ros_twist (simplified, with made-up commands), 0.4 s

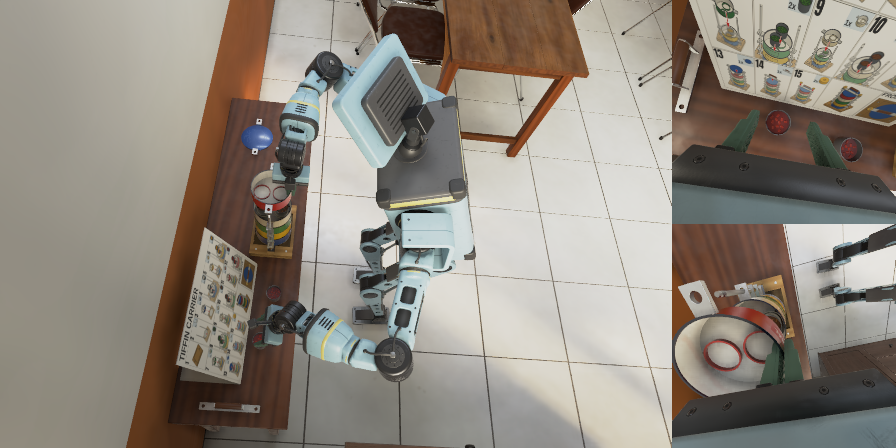R 438 41 299, 0 0 -100, -100 1 0, 4. L 496 461 125, 46 0 -89, 0 -100 0, 67. Base. Camera 383 841 1586, -7 -47 -88, -99 -4 10

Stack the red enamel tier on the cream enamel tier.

right_twist: {linear: {x: -0.002, y: 0.000, z: -0.073}, angular: {x: 0.00, y: 0.00, z: 0.00}}
right_gripper: {position: 0.000}
left_twist: {linear: {x: 0.000, y: 0.000, z: 0.000}, angular: {x: 0.00, y: 0.00, z: 0.00}}
left_gripper: {position: 0.067}
cmd_vel: {linear: {x: 0.000, y: 0.000}, angular: {z: 0.000}}
